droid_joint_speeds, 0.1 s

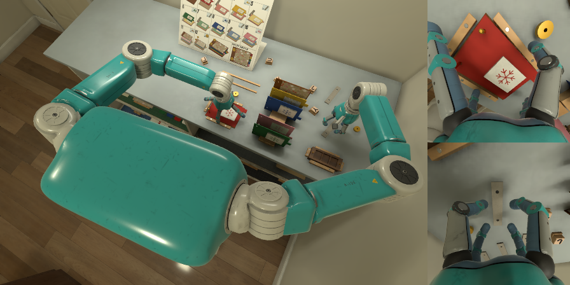R joints 54 70 -60 76 86 -79 -5, 497 -484 47, -1 0 -100, 93 36 -1, 52, tips 0 -33 123, 33 0 123, 0 33 123, -33 0 123. L joints 80 13 -83 86 -110 80 84, 417 -36 31, 14 0 -99, 99 -10 14, 119, tips 0 66 123, 96 0 109, 0 -66 123, -89 0 114. Torso joints 437. Base. Camera -6 -209 845, 30 18 -94, 38 -92 -6

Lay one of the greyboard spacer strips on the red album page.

[0.00, 0.00, 0.00, 0.00, 0.00, 0.00, 0.00, 0.58, 0.000, 0.000, 0.000, 0.000, 0.000, 0.000, 0.000, 0.000, 0.000, 0.000, 0.000, 0.000, 0.12, 0.07, 0.10, 0.11, 0.12, 0.11, 0.02, 0.06, 0.000, 0.000, 0.000, 0.000, 0.000, 0.000, 0.000, 0.000, 0.000, 0.000, 0.000, 0.000, 0.000, 0.000, 0.000, 0.00]
